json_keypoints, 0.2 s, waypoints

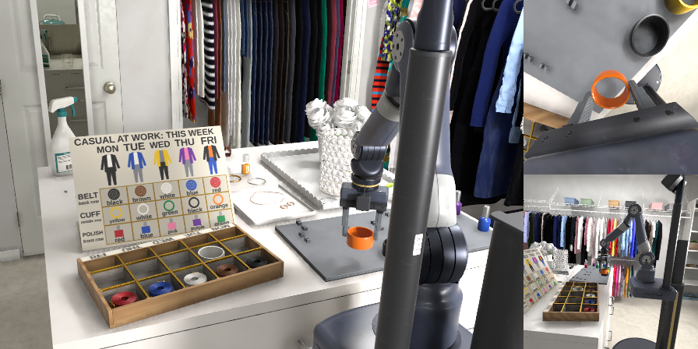R 395 -87 1002, 0 0 -100, -59 -81 0, 65. Base. Camera -624 626 1592, 86 -37 -34, -39 -92 3
{"arm": {"points": [395.4, -86.1, 1121.9, 420.1, -52.1, 1001.8, 370.4, -120.9, 1002.1]}, "base": [0.0, 0.0, 0.000]}

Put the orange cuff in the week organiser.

{"arm": {"points": [402.4, -37.6, 1129.6, 424.1, -7.4, 1009.5, 380.2, -68.1, 1009.7]}, "base": [0.0, -0.1, 0.000]}
